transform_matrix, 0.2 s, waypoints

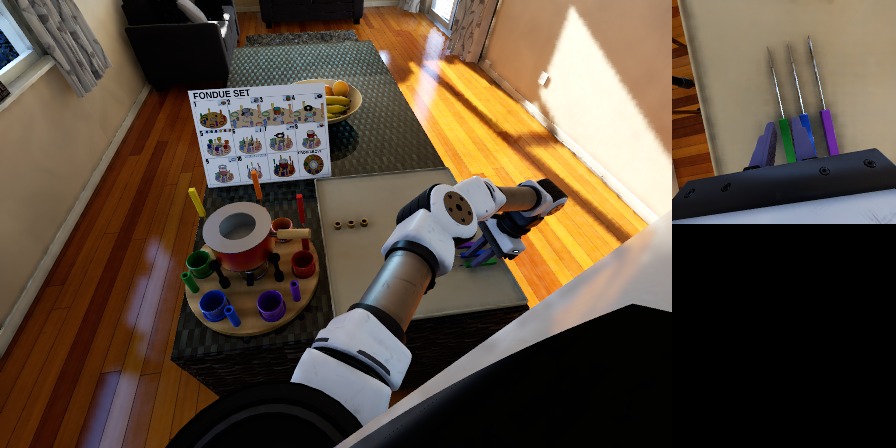R 452 -578 771, 14 34 -93, 93 -37 0, 22. Base. Camera 238 -39 1433, 57 -33 -76, -50 -87 0
matrix: 0.346 0.928 0.135 0.452 0.863 -0.372 0.342 -0.578 0.368 -0.002 -0.930 0.771; gripper: 0.022
base: 0.000 0.000 0.000

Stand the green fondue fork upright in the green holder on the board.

matrix: 0.347 0.928 0.136 0.452 0.862 -0.373 0.343 -0.578 0.369 -0.002 -0.930 0.760
